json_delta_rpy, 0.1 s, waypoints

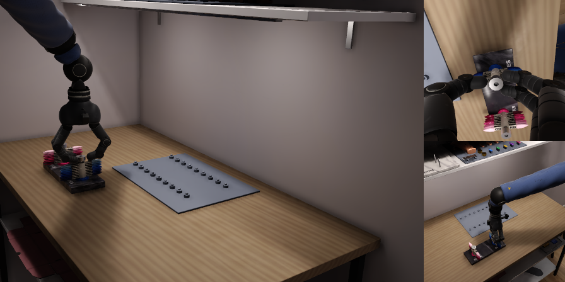R 538 -597 78, 0 0 -100, -62 78 0, 24, tips 0 -24 159, 15 22 160, -15 23 160. Base. Camera -592 -1293 534, 92 26 -29, 28 -96 3

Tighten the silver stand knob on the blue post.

{"arm": {"position": {"x": 1.6, "y": 2.0, "z": 0.5}, "rotation": {"roll": -0.1, "pitch": 0.2, "yaw": 36.3}, "thumb": {"thumb_x": 0.0, "thumb_y": 0.5, "thumb_z": -0.4}, "index": {"index_x": 0.0, "index_y": -0.7, "index_z": -0.1}, "middle": {"middle_x": 0.0, "middle_y": 0.3, "middle_z": -0.1}}, "base": {"forward": -0.1, "left": 0.0, "turn_left": 0.0}}
